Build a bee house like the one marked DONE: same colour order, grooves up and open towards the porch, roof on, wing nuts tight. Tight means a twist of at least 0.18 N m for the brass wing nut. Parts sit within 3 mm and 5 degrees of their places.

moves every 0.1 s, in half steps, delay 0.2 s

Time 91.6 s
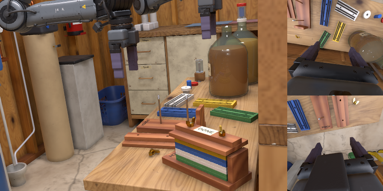C516 R482549490500600500463500407094e400499511 L553533534500600500536500593094e503499606

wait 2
Le511498504
hold
Le517496504
Le522494505
hold
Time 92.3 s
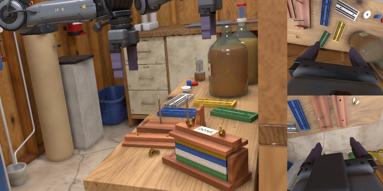C516 R482549490500600500464500407094e400499511 L553533534500600500536500593094e504498607

hold
hold
B500498500
B500490500
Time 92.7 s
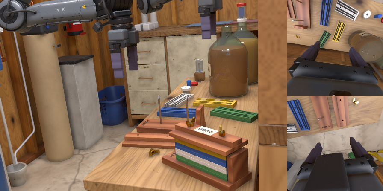C516 R482549490500600500464500407094e400499511 L553533534500600500536500593094e507498608

B500479500
B500467500
B500457500
B500449500
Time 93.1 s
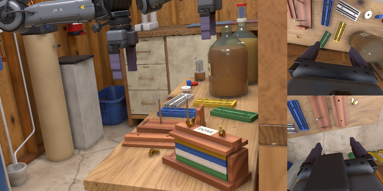C516 R481549486500600500464500407094e399499507 L552533531500600500536500593094e505498603

B500443500
B500438499
B500436499
B500437500
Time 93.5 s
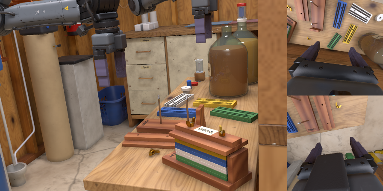C516 R474549469500600500464500407094e391499486 L545533513500600500536500593094e497498583

B500440500
B500444500
B500451500
B500459500
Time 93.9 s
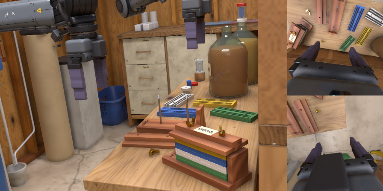C516 R462549439500600500463500407094e380499461 L533533483500600500537500593094e487498557

B500469500
B500481500
B500492500
hold
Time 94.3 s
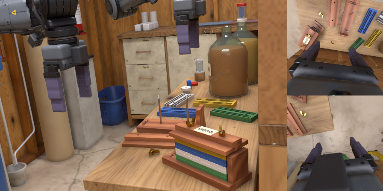C516 R455549421500600500463500407094e373499443 L526533466500600500537500593094e480498539

hold
hold
hold
hold
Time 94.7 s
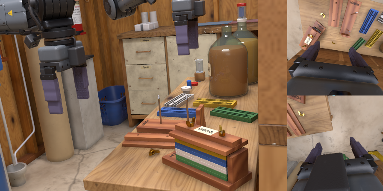C516 R455549420500600500463500407094e373499441 L526533464500600500537500593094e480498538

hold
L498510519500504500500
L497524540500508500478
L494544573500514500500e460530557
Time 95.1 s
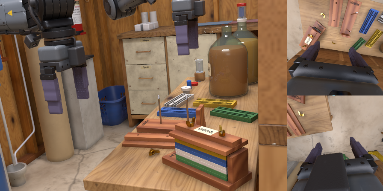C516 R455549420500600500463500407094e373499441 L526533464500600500537500593094e480498538

L492558600500520500500e437536574
L488566618500522500500e429530582
L489568620500522500500e428522580
L491570619500524500500
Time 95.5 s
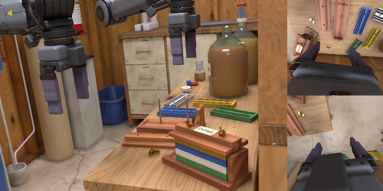C516 R455549420500600500463500407094e373499441 L525544483500600500548500588090e471504549

L490570617502524500500
L492568615502522500500
L492562609500520500500
L492546582500516500500
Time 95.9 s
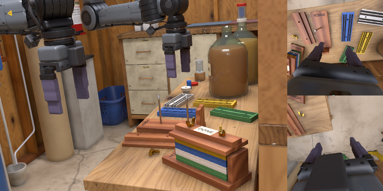C516 R455549420500600500463500407094e373499441 L522559509500600500563500578072e455507565

L495528550501510498500
L501512522
L501504506500500500500
hold
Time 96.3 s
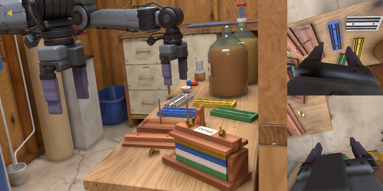C516 R455549420500600500463500407094e373499441 L521568525500600500571500570072e443507570

hold
B501501500
B508501500
B521500500
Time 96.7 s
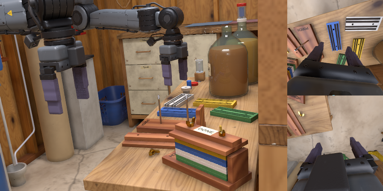C516 R455549420500600500463500407094e373499441 L521568525500600500571500570072e443506570

B536499499
B547500499
B555500499
B558500500
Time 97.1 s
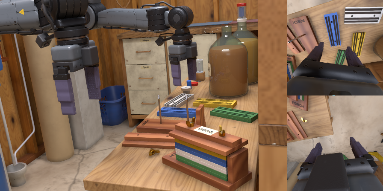C516 R465549416500600500463500407094e381499438 L531569521500600500571500570072e451506567

B556500500
B549500499
B539500499
B527500500
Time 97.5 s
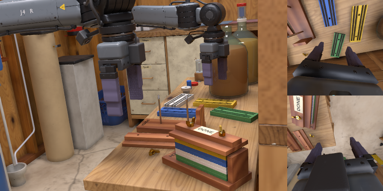C516 R488549406500600500463500407094e404499429 L555568511500600500571500570072e474506558

B512500500
hold
hold
hold
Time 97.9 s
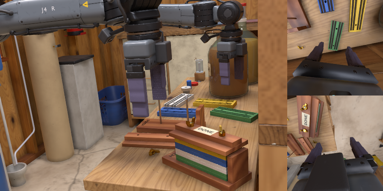C516 R498549402500600500463500407094e416499424 L565568507500600500571500570072e486506553

hold
hold
hold
L499516502
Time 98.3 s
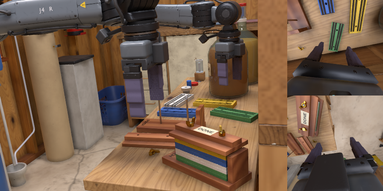C516 R497549403500600500463500407094e415499425 L564568508500600500571500570072e486506554

L499538506
L499568504
L500590500
L500594500
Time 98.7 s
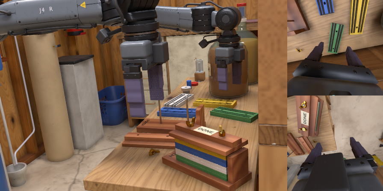C516 R497549403500600500463500407094e415499425 L564574509500600500571500570072e486506553

L500582502
L500556502
L500530500
L500514498
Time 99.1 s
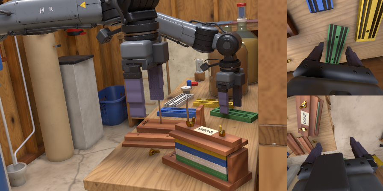C516 R497549403500600500463500407094e415499425 L563592509500600500571500570072e489507550

L500506498500498500460
L500504500500498500460
L500502500500500500460
hold
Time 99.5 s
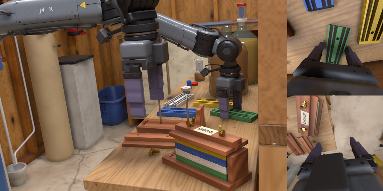C516 R497549403500600500463500407094e415499425 L564597508500600500571500571072e490507549

L500500500500500500460
L500500500500500500490
L500500500500500500490
L500500500500500500490
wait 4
L498486500
L494468499
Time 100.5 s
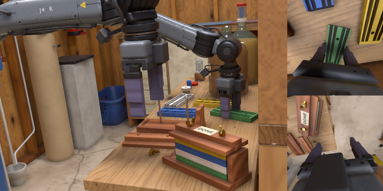C516 R497549403500600500463500407094e415499425 L564597508500600500571500571055e490507549

L473440500500494500500
L451416501500488500500
L424404499500482500500
L405402497500476500500
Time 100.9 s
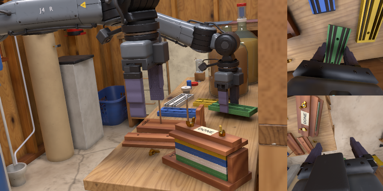C516 R497549403500600500463500407094e415499425 L561589508500600500569500572055e486507551

L393418498500474502500
L393442498500474502500
L397470497500474500500
L405490497500476500500
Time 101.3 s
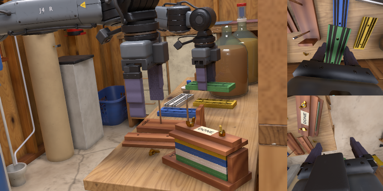C516 R497549403500600500463500407094e415499425 L545571508501600500558500581055e474502567

L432498499500482502500
L459500499499490502500
L479500499
L492500500500498500500
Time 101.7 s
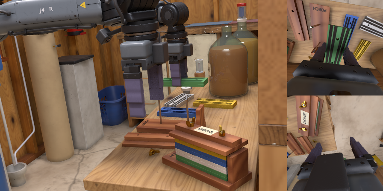C516 R497549403500600500463500407094e415499425 L522565508501600500541499591055e476497583

hold
hold
hold
hold
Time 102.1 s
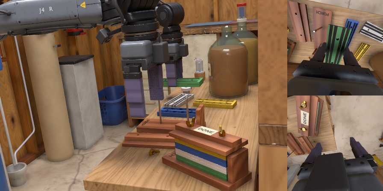C516 R497549403500600500463500407094e415499425 L519565508500600500539500592055e476497585

hold
L494488485
L486480466
L479492445
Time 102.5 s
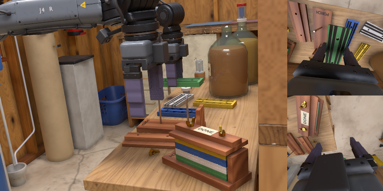C516 R497549403500600500463500407094e415499425 L519565507500600500539500592055e476497585

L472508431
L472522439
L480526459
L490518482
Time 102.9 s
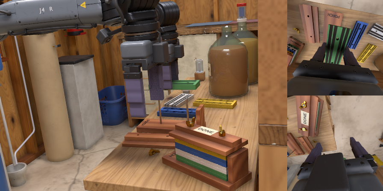C516 R497549403500600500463500407094e415499425 L515564497501600500539500592055e488500581

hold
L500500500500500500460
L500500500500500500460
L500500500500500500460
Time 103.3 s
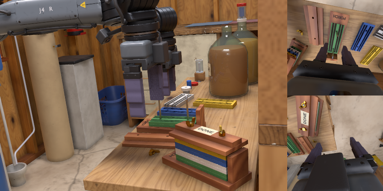C516 R497549403500600500463500407094e415499425 L512568491500600500539500592045e489502577

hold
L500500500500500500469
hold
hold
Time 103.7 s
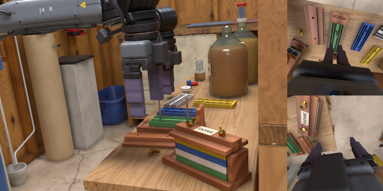C516 R497549403500600500463500407094e415499425 L512568491500600500540500592010e489502577

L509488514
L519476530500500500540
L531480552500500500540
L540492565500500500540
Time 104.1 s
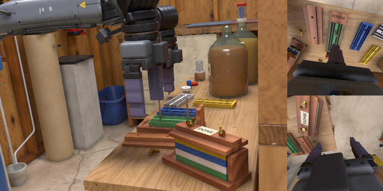C516 R497549403500600500463500407094e415499425 L513566493500600500539500592000e489502578

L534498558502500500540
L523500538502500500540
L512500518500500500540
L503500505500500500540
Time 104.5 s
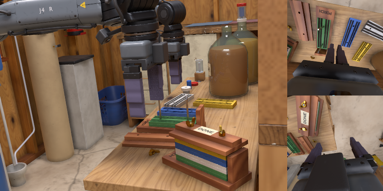C516 R497549403500600500463500407094e415499425 L520564504500600500539500592012e480498583

L500500502500500500532
hold
hold
hold
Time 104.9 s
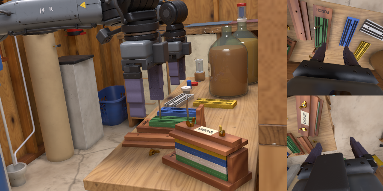C516 R497549403500600500463500407094e415499425 L521564507500600500540500592056e476497583

hold
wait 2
L507504503500514500500
L512506509500532500500
L521510520500556500500
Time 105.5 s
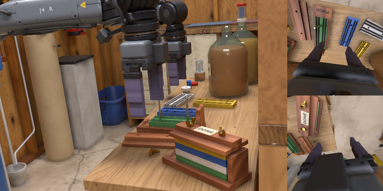C516 R497549403500600500463500407094e415499425 L521564507500600500539500592072e476497583

L531516528500580500500
L538520530500592500500
L538518532500598498500
L539518536500600498500
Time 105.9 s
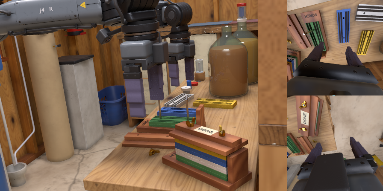C516 R497549403500600500463500407094e415499425 L526566511500600500574500568072e469497579

L541520536500600500500
L541520534500600500500
L541518534500600498500
L539518536501600498500
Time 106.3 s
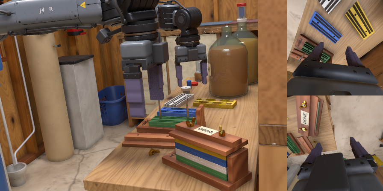C516 R497549403500600500463500407094e415499425 L535571518500600500600500498072e464498570

L539518536502600500500
L541518536500600500500
L540518532498600500500
L539518534500598500500e558510520
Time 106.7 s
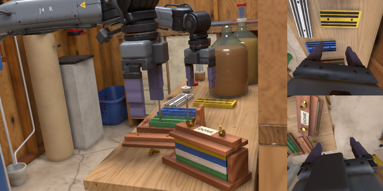C516 R497549403500600500463500407094e415499425 L544575526500600500570500429072e469501567

L539518534500598500500e568504538
L538518532500596500500e576496554
L536518531500588500500e575488559
L526514525500564500500
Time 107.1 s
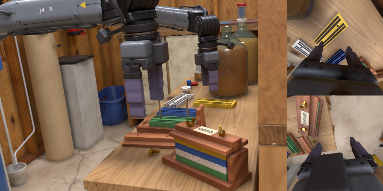C516 R497549403500600500463500407094e415499425 L552579534500600500501500400072e482503571

L513508513500540500500
L505504505500520500500
hold
hold
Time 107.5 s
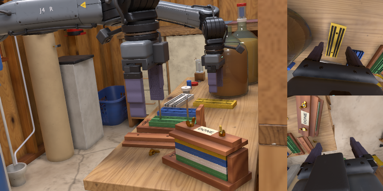C516 R497549403500600500463500407094e415499425 L558582539500600500452500412072e494500582

hold
L500514500
L500532498
L500552500
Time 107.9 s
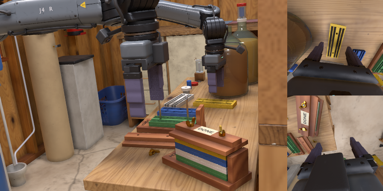C516 R497549403500600500463500407094e415499425 L559583539500600500450500414072e495500582

L500562500e515498505
L500548500
L500526498
L500512502
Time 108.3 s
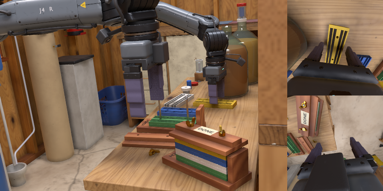C516 R497549403500600500463500407094e415499425 L559593539500600500450500413072e498499584

L500506502500500500460
L498504500500500500460
L500502498500500500460
hold
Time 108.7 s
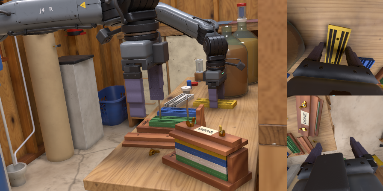C516 R497549403500600500463500407094e415499425 L559597539500600500450500413072e499499584

L500500500500500500460
L500500500498500500460
L500500500500500500490
L500502500500500500490
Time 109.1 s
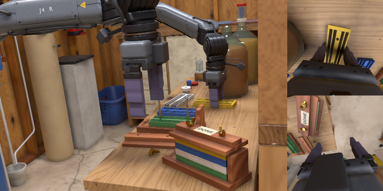C516 R497549403500600500463500407094e415499425 L559597539500600500450500414055e499499584

L500500498500500500490
hold
hold
hold
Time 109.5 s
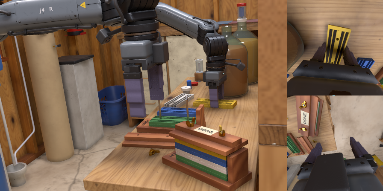C516 R497549403500600500463500407094e415499425 L559597539500600500450500413055e500499584

L500490500
L498474499
L487450487
L473428473500498500500e456510479
L455414455500496502500e437518451
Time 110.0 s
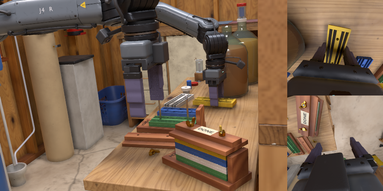C516 R497549403500600500463500407094e415499425 L558594539500600500450500413055e499499584

L441410442500494502500e426526408
L441422442500494500500e418526375
L442440446500494500500e407514355
L440458444502494501500e413496399
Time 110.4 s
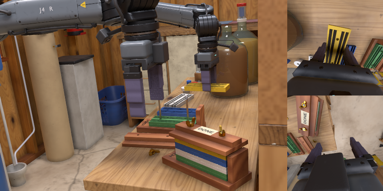C516 R497549403500600500463500407094e415499425 L549576529500600499452499412055e486502574

L434472437502494501500e439484485
L436484437502494501500e474484549
L439494442500494500500e502490561
L449500450498494500500e514496544
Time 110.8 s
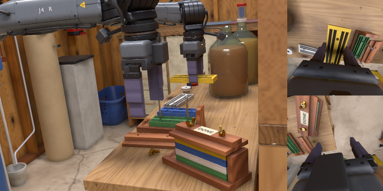C516 R497549402500600500463500407094e415499424 L536566516500600500456500410055e468503556

L466500467e514500524
L481500482e506500509
L492500494e500500502
Le500500498
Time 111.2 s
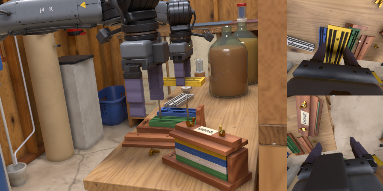C516 R497549403500600500463500407094e415499425 L526565507500600501460500408055e470501567

hold
hold
hold
hold
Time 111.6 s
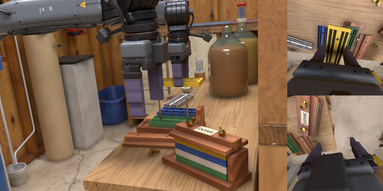C516 R497549403500600500463500407094e415499425 L524565505500600500460500408055e470501567

hold
L495490487
L487482468
L476492442
L471508429
L476520442
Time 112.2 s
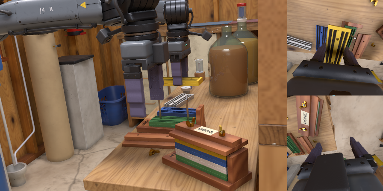C516 R497549403500600500463500407094e415499425 L523563502499600500460500408055e469501564

L481526461
L490520482
hold
hold
